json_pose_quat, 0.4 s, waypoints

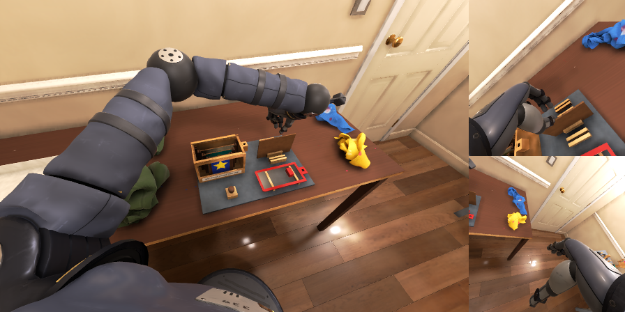R 385 -487 380, 0 0 -100, 100 0 0, 96, tips 15 -12 123, 21 106 124, 4 106 125, -13 107 122, -28 104 102. L 631 43 155, 7 6 -100, -81 -57 -10, 14, tips 15 -33 124, 24 -61 125, 6 -61 125, -10 -40 66, -21 -39 60. Base. Head 21 49. Camera 123 27 558, 61 23 -76, 35 -93 0
{"right": {"position": [0.385, -0.487, 0.380], "rotation": [0.000, -0.707, -0.707, 0.000], "gripper": 0.096, "thumb": [0.015, -0.012, 0.123], "index": [0.021, 0.106, 0.124], "middle": [0.004, 0.106, 0.125], "ring": [-0.013, 0.107, 0.122], "little": [-0.028, 0.104, 0.102]}, "left": {"position": [0.631, 0.043, 0.155], "rotation": [0.044, -0.887, 0.460, -0.019], "gripper": 0.014, "thumb": [0.015, -0.033, 0.124], "index": [0.024, -0.061, 0.125], "middle": [0.006, -0.061, 0.125], "ring": [-0.010, -0.040, 0.066], "little": [-0.021, -0.039, 0.060]}, "base": [0.000, 0.000, 0.000], "head": [0.363, 0.862]}

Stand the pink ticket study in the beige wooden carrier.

{"right": {"position": [0.385, -0.487, 0.381]}, "left": {"position": [0.630, 0.043, 0.119], "gripper": 0.007, "thumb": [0.015, -0.038, 0.124], "index": [0.024, -0.056, 0.125], "middle": [0.006, -0.057, 0.125]}}
